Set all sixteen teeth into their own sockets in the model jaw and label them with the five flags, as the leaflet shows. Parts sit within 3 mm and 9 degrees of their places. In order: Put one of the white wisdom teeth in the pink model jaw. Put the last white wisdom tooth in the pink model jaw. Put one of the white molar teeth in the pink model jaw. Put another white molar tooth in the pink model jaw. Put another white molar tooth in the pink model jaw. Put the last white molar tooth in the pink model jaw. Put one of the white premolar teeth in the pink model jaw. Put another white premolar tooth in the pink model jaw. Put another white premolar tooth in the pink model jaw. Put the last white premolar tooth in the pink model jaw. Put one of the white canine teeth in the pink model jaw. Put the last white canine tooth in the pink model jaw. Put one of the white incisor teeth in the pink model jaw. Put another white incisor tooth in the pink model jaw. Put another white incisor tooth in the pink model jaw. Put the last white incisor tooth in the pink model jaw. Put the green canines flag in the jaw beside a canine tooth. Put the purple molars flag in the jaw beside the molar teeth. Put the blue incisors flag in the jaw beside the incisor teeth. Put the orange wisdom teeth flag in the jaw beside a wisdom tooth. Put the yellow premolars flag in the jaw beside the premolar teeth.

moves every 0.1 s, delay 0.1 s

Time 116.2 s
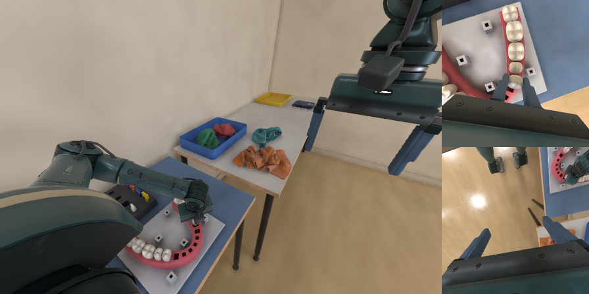C533 R554544306501600500418501558110e593502243 L474642346486594531591500542029e414560327

L500514500
L500512500
L500507500
hold
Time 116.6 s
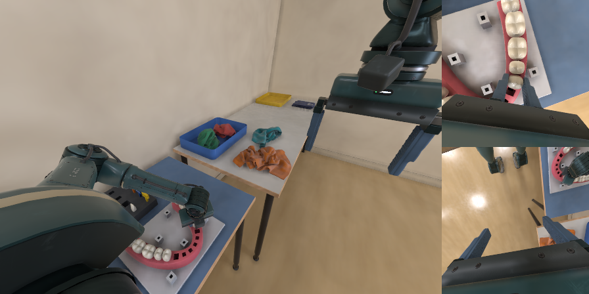C533 R554544306501600500418501558110e593502243 L474649346486594531591500542029e415563327

hold
L500502499500500500510
hold
hold
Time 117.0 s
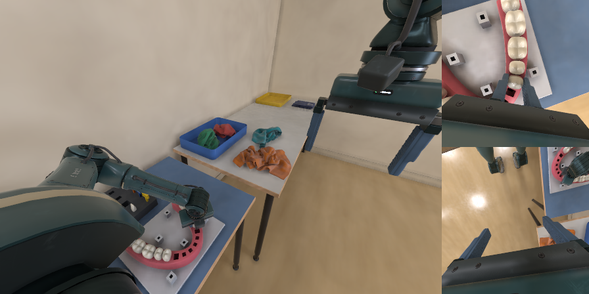C533 R554544306501600500418501558110e593502243 L474649346486594531591500542033e415563327

hold
L500498500
L500490501
L500482501
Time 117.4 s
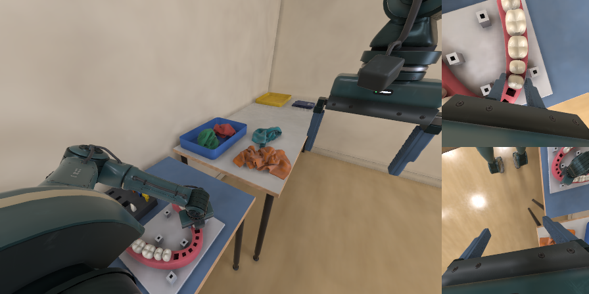C533 R554544306501600500418501558110e593502243 L474649346486594531591500542039e415563327

L497478500
L493478501500499500500
L481482505500496500500
L467489507500494500500
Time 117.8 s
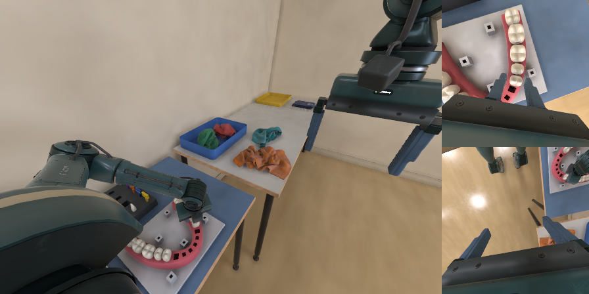C533 R554544306501600500418501558110e593502243 L472639346485594531590500543039e412559326

L456495509500493500500
L449498511500492500500
L446500512500491500500
L445500511500491500500
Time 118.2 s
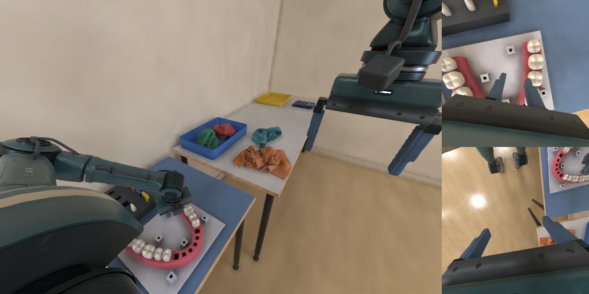C533 R554544306501600500418501558110e593502243 L452637351482594529585500553039e399552316

L446500511500491500500
L446500511500491500500
L446500511500491501500e485490478
L446500511500491501500
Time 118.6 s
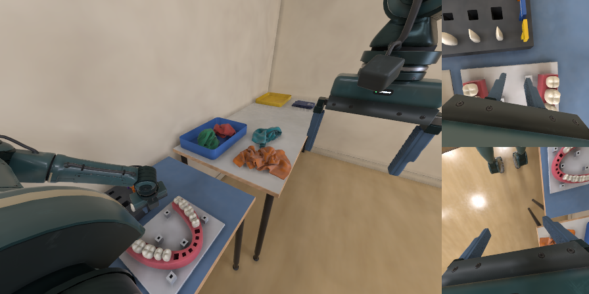C533 R554544306501600500418501558110e593501243 L427637356478594526577500564039e390544305

L447500511500492500500
L446500511500492500500
L445500512500491500500
L446500511500491500500
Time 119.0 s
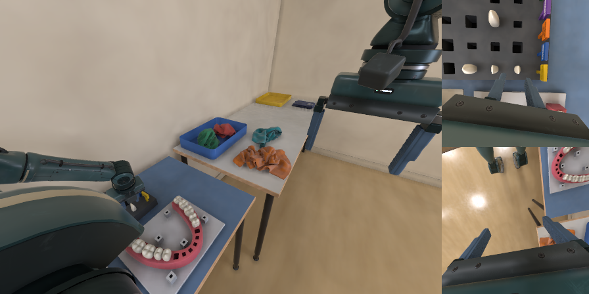C533 R554543306501600500418501558110e593501243 L404637360475594523568500574039e386540297

L446500511500491500500e497500494
L447500511500491500500e499502498
L452500510500492500500e501503503
L459500509500494501500e501505503
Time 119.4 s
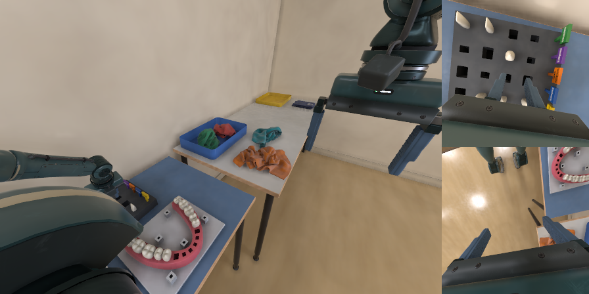C533 R554543306501600500418501558110e593501243 L380637365472594519557500582039e385540295

L472499506501496501500e501503503
L484499504
L492500502
hold
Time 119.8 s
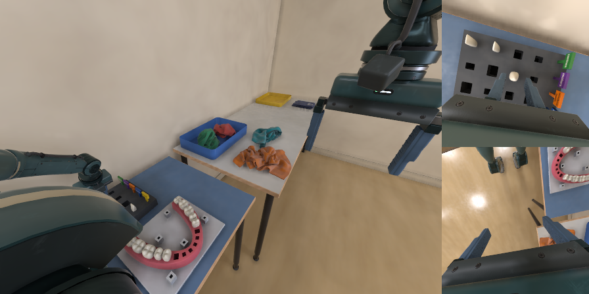C533 R554543306501600500418501558110e593501243 L369637368471594518553500585039e386541297

L499500500
hold
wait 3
L499510501
L499520501499500500500
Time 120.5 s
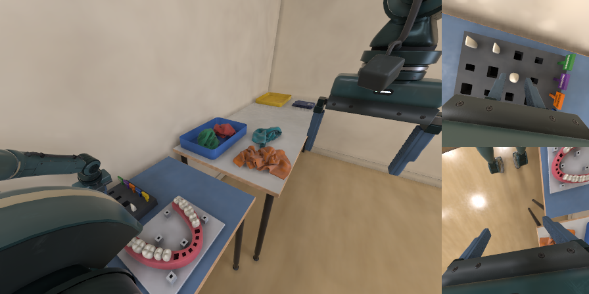C533 R554544306501600500418501558110e593502243 L368637368471594518553500585039e386541297

L500526501
L500525500
L500520500
L500515500
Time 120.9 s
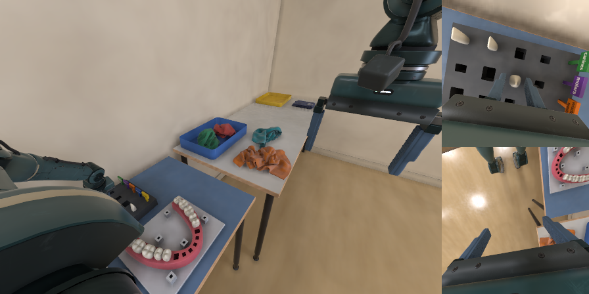C533 R554544306501600500418501558110e593501243 L368648368471594517553501585039e389545303

L500508500
L500502500
hold
hold
L500500500500501500481
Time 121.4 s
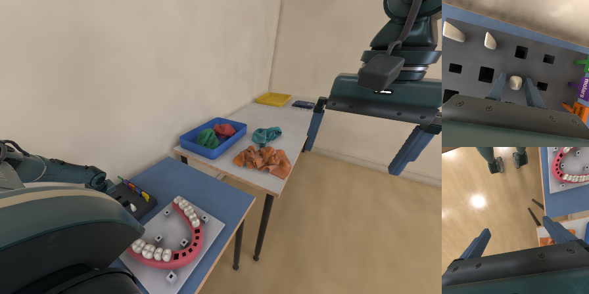C533 R554544306501600500418501558110e593501243 L368651368471594518553501585039e390546306

hold
hold
hold
hold
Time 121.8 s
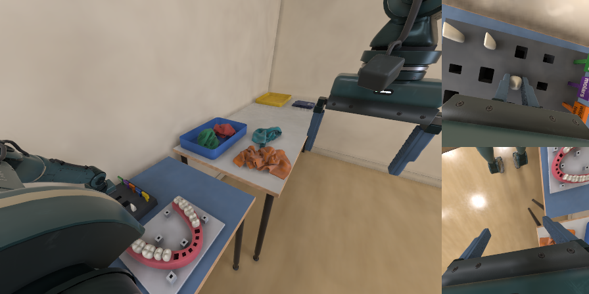C533 R554544306501600500418501558110e593501243 L368651368471594518554501584024e390546305

hold
L500496500
L500488500
L501479500
L500471500
L503467499500498499500
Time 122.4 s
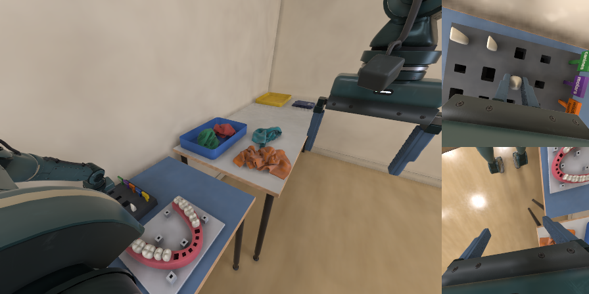C533 R554544306501600500418501558110e593501243 L368646368471594518554501584024e389544302

L508465496500495499500
L516469492500494500500e491492479
L523478488500494500500
L531487484500493500500
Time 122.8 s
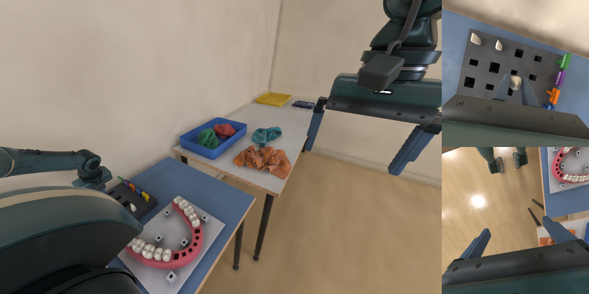C533 R554544306501600500418501558110e593501243 L372632366470594516549500587024e384540294

L538494480499492500500
L543498477499491500500
L544500476500490500500
L546501476500491500500
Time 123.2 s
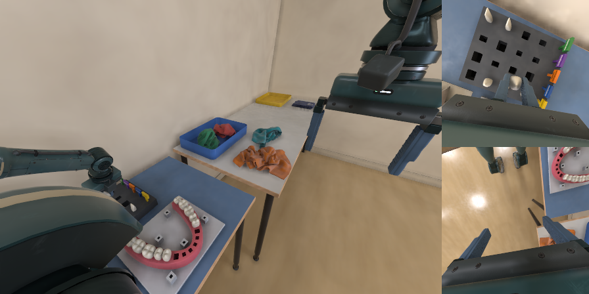C533 R554543306501600500418501558110e593501243 L388628358469594513538500592024e383537290

L547501476499491500500e502506507
L546500476499491500500
L546500476500490500500
L545501475500490500500
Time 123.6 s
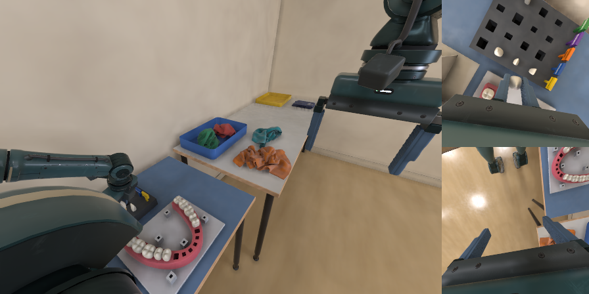C533 R554543306501600500418501558110e593501243 L408627347467594508525500597024e384539293

L546501476500491500500
L546500476499491500500
L546500476499491500500
L546500476500491500500
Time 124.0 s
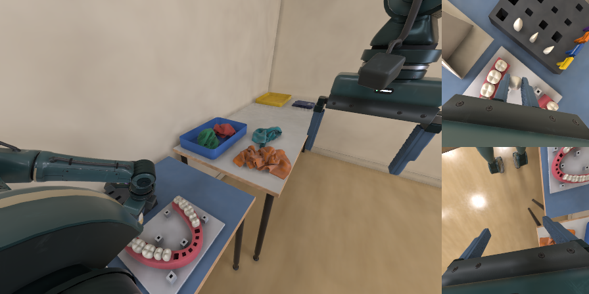C533 R554543306501600500418501558110e593501243 L429628336466594504511500599024e389543302

L546500476500490500500
L545500476500490500500
L545500477500491500500e530516532
L542501478500492499500
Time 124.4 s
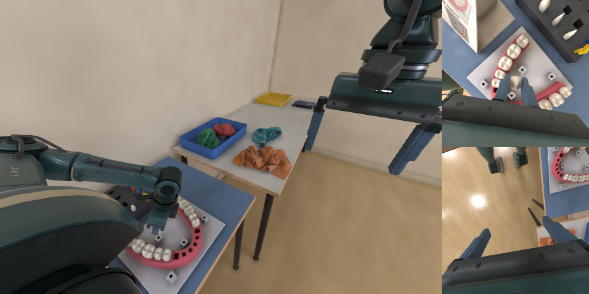C533 R554543306501600500418501558110e593501243 L449628326466594499496500600024e398551315

L536501482500493500500
L525504486499495500500
L513505494
L505505498
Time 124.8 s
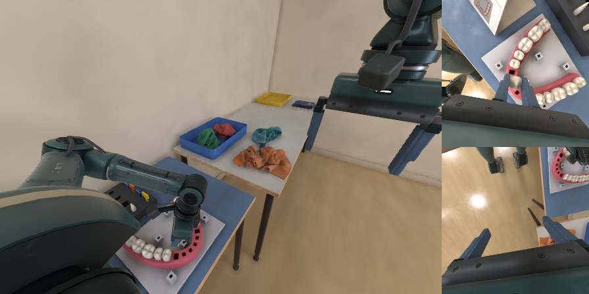C533 R554543306501600500418501558110e593501243 L464629318466594495486500599024e411557326

hold
L500501500
hold
hold
hold
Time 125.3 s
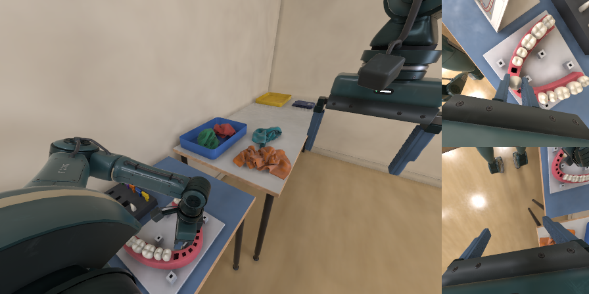C533 R554543306501600500418501558110e593501243 L466630317466594495486500599024e412558327

L500500500
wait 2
L494502499
L488505498
L489508498
L493511499
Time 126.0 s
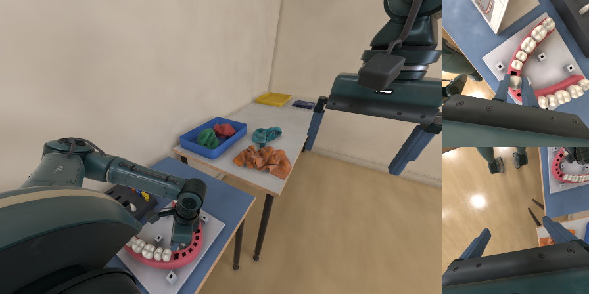C533 R554543306501600500418501558110e593501243 L463631317466594495486500599024e410557325

L496518499
L499523500
L500521500
L500518500
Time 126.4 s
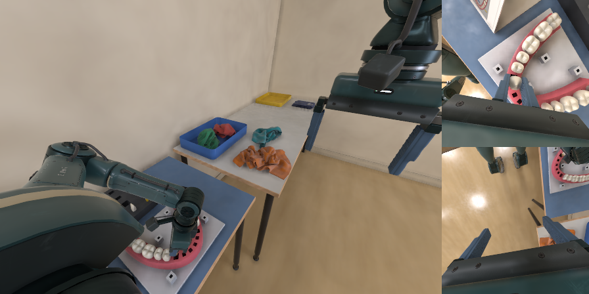C533 R554543306501600500418501558110e593501243 L461640317466594495486500599024e410559325

L500516500
L501515500
L500514500
L501512500
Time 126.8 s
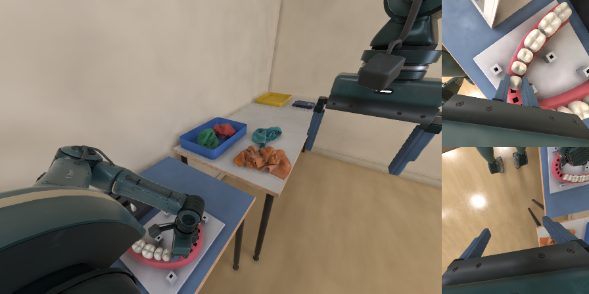C533 R554543306501600500418501558110e593501243 L461647317466594495486500599024e412562325

L501507500
hold
L501502500
hold
L501502500500500499510
hold
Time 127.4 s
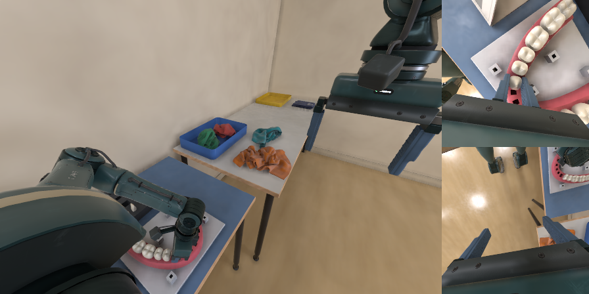C533 R554543306501600500418501558110e593501243 L461649317466594495486500599024e413564326

hold
hold
L500498500
L500491500
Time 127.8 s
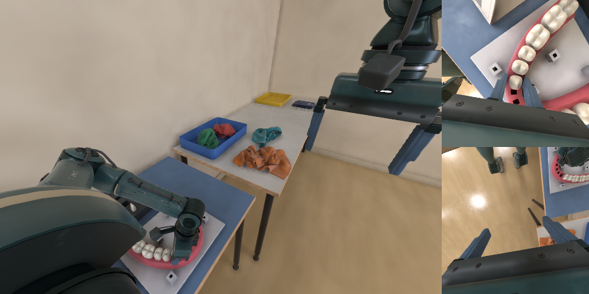C533 R554543306501600500418501558110e593501243 L461649317466594495486500599034e413564326

L500483500
L498477501
L495476503500502500500
L487480507501505499500
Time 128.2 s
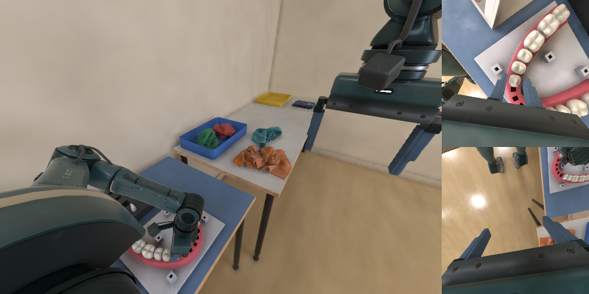C533 R554543306501600500418501558110e593501243 L461643317467594495486500599034e411561325

L477487512500507498500
L466493518500510497500
L458497522500512497500
L454499523500513497500
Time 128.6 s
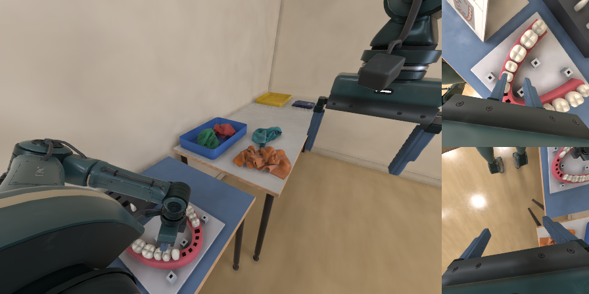C533 R554543306501600500418501558110e593501243 L451636322469595499497500600034e400553317

L453500524500513497500
L453500524500513497500
L453500524499514496500e482481468
L454500522499514496500e486484471
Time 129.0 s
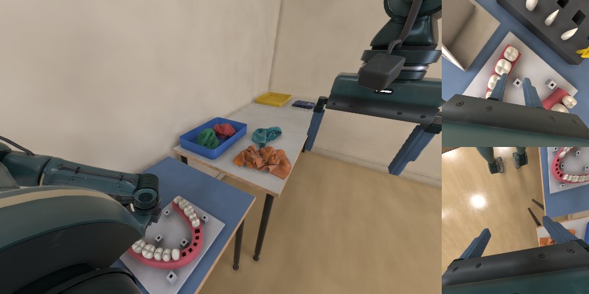C533 R554543306501600500418501558110e593501243 L431636332474596505516500599034e389542302

L455501519500513497500e490486476
L456501515500512498500e493489480
L458500511499511497500e494490481
L461500506499511497500e495491483
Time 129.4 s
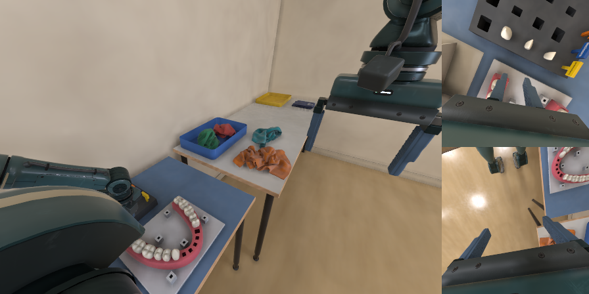C533 R554544306501600500418501558110e593502243 L411637341480598508535500594034e384536291

L463500501499510498500e496490484
L466500495499509498500e497491485
L470500492499508498500e497493485
L478499492500505499500
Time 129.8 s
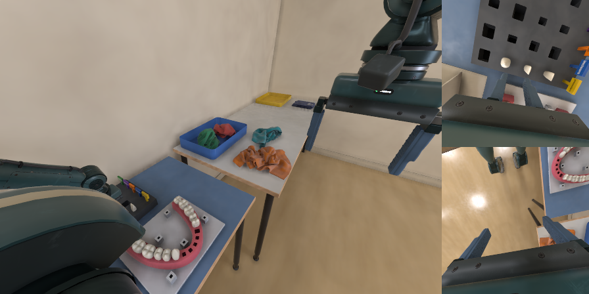C533 R554543306501600500418501558110e593501243 L394636341485598509549500587034e382532284

L487500493500502500500
L493500495
L496500498
hold
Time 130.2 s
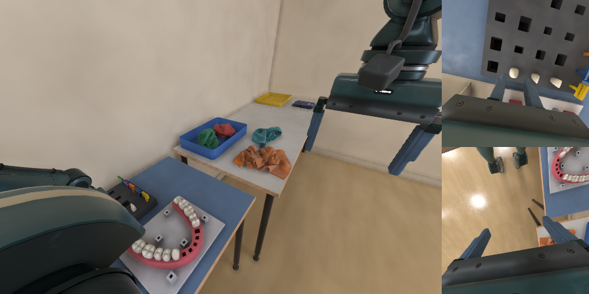C533 R554543306501600500418501558110e593501243 L387636338486599509553500585034e381531280

hold
hold
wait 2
L500507500500500500506
L500515500
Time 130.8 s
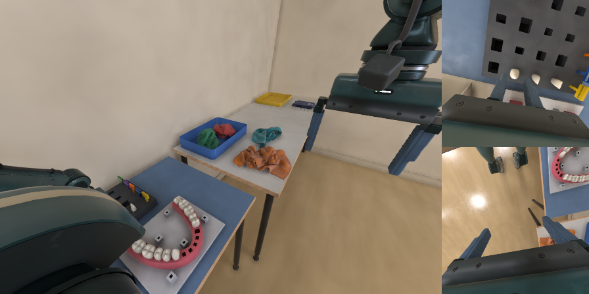C533 R554543306501600500418501558110e593501243 L387637338486599509553500585034e381530280

L500522500500500501500
L500525500
L500522500
L500517500
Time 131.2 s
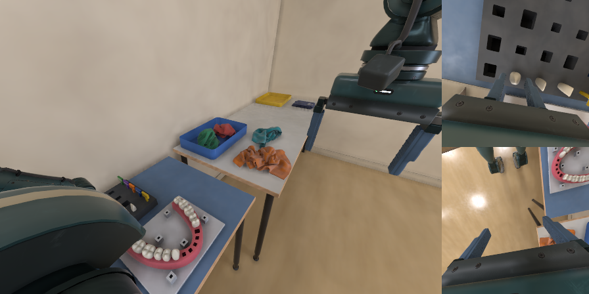C533 R554543306501600500418501558110e593501243 L387646338485599509553500585040e382534286

L500513500
L500510500
hold
hold
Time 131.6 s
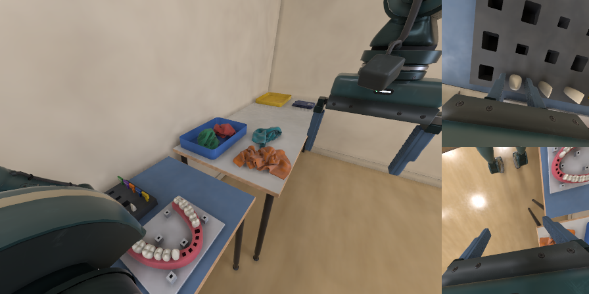C533 R554543306501600500418501558110e593501243 L387652338485599509553500585040e384536291

L500500500
hold
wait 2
L500500499500500500480
hold
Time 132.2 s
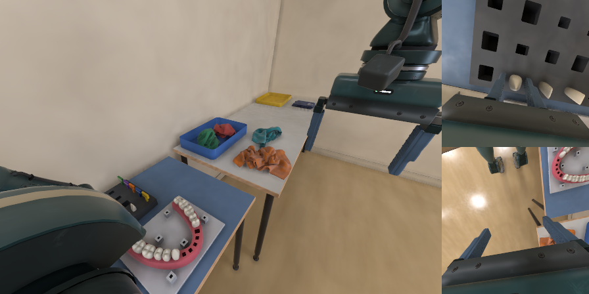C533 R554543306501600500418501558110e593501243 L387652338485599509553500585038e384537291

hold
hold
hold
hold
L500495501
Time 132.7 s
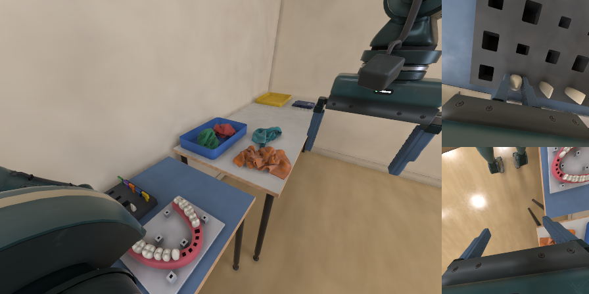C533 R554543306501600500418501558110e593501243 L387652338485599509553500585024e384537291

L500487501
L500478500e495492483
L500470500500501500500e494491477
L503466502500503500500
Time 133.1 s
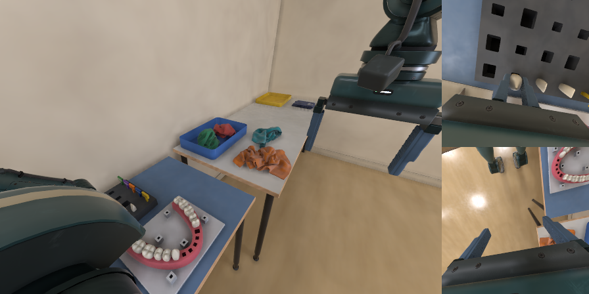C533 R554544306501600500418501558110e593502243 L387645338485598509553500585024e383535287

L507466504500505500500
L513470508500507500500
L519477513500508500500
L525485517500508500500
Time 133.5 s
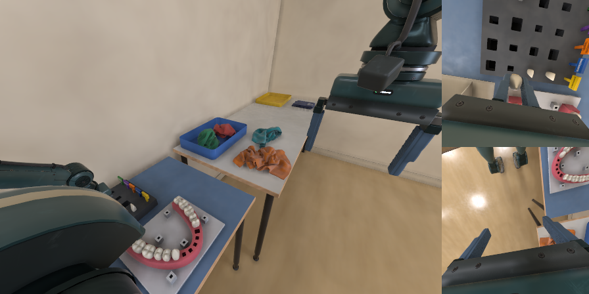C533 R554544306501600500418501558110e593502243 L391631341486598511560500580024e381530279

L529493520500508500500
L535497519499509500500
L539500516500509500500
L544500511500510500500
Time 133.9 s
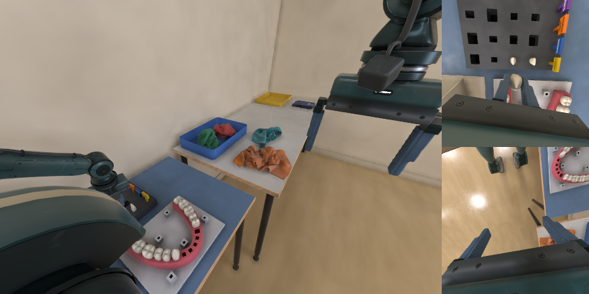C533 R554544306501600500418501558110e593502243 L405628349487598512570501571024e383532285

L548500505500511499500
L550500500500511499500e507515520
L552500495500511500500e508516521
L553500492500512500500e509515522
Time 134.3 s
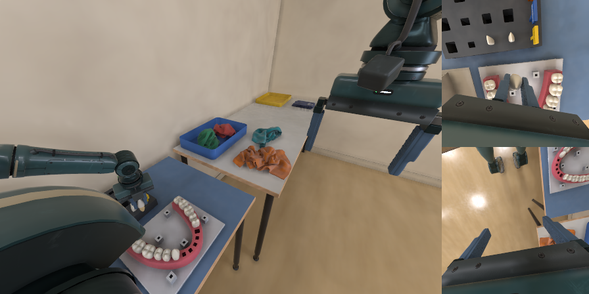C533 R554544306501600500418501558110e593501243 L426628351490599514581500559024e385537295

L553500489500512500500
L552500486500512500500
L552499485500512499500
L551500485500511499500
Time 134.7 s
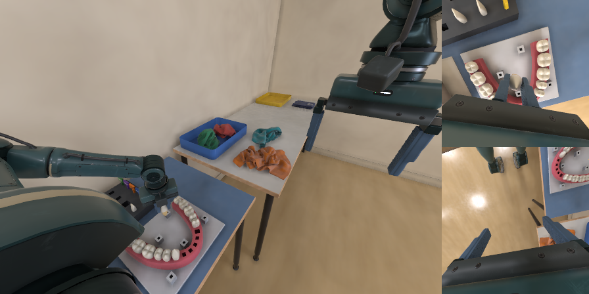C533 R554544306501600500418501558110e593502243 L449628345492598516590500543024e390544305

L551500485500511500500
L548501485500511500500
L541503487500510500500
L529506491500507500500
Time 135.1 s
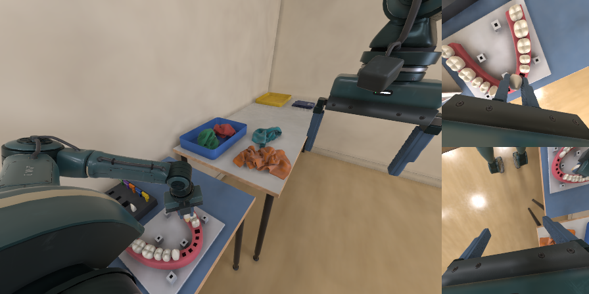C533 R554544306501600500418501558110e593502243 L471628339495598517596500528024e401552318

L515508496
L505507498
L501504499
hold
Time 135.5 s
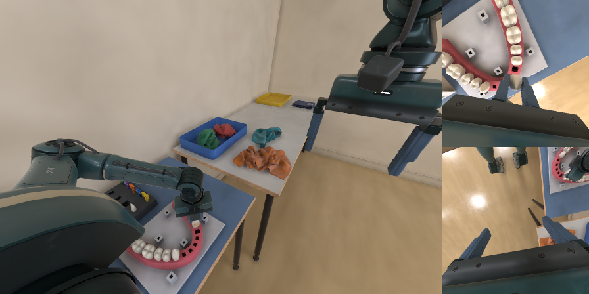C533 R554544306501600500418501558110e593502243 L477631337495598517597500523024e407557323

hold
hold
L500500500
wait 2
L500505504
L499511507
L499517505
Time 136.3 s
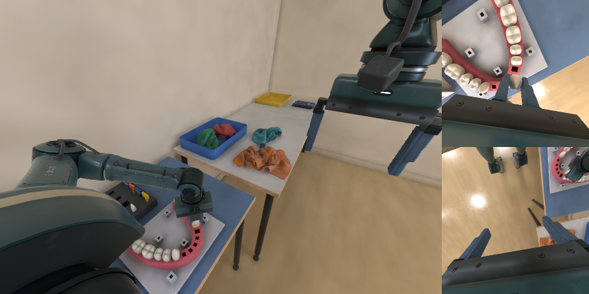C533 R554544306501600500418501558110e593502243 L477632338496598517597500523024e408557323

L499522502
L499522500
L500519500
L501517500
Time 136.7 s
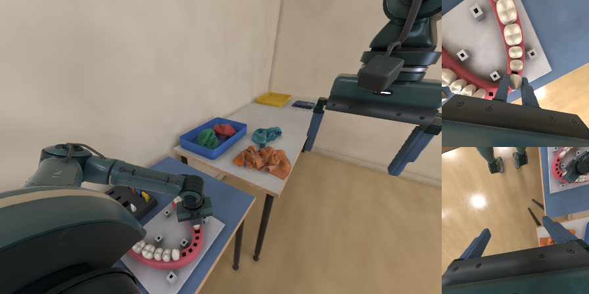C533 R554544306501600500418501558110e593502243 L477641339495598517597501523024e409560324

L500517500
L500516500
L500513500
L500507500
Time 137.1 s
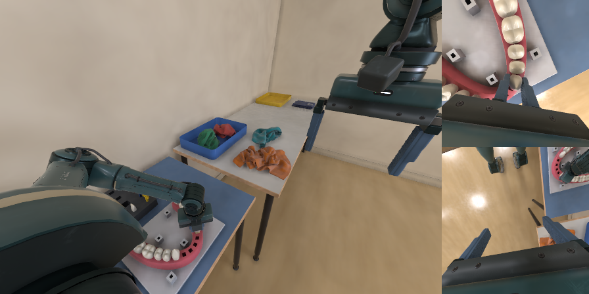C533 R554544306501600500418501558110e593502243 L477648339495598517597500523024e411564324

L500502500
hold
hold
L500501500500500500510
hold
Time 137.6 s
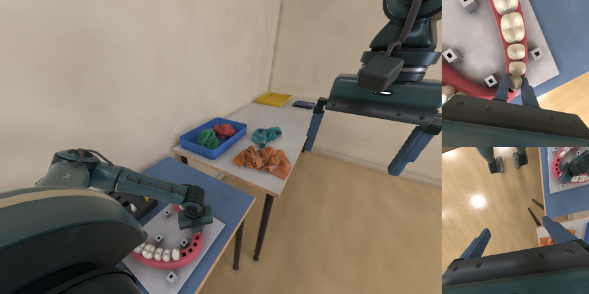C533 R554544306501600500418501558110e593502243 L477650339496598517597500523024e411564324

hold
hold
L500495500
L500487500
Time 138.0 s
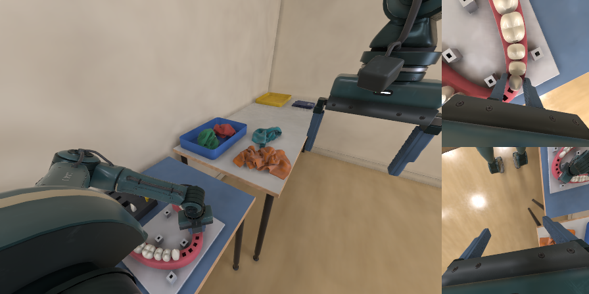C533 R554544306501600500418501558110e593502243 L477650339496598517597500523034e411564324

L499480500
L497475501500499500500
L488476503501497500500
L473481506503495501500
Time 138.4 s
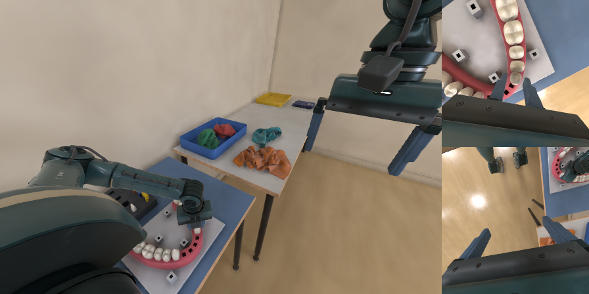C533 R554544306501600500418501558110e593502243 L476642339496598517597500524034e409561323

L460489508504493501500
L451495510504491501500
L447498511504490502500
L446500510505491502500
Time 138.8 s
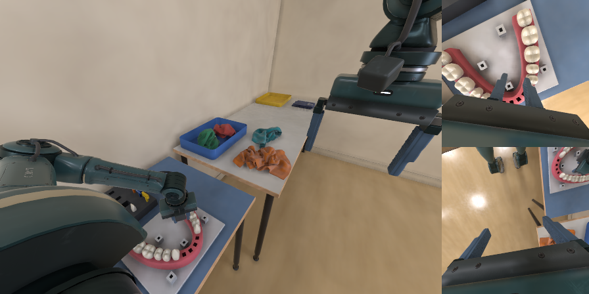C533 R554544306501600500418501558110e593502243 L460636343492597522594500534034e398552315

L446500511505491502500
L446500510504490503500e483482475
L446500511504490503500
L446499511505491503500
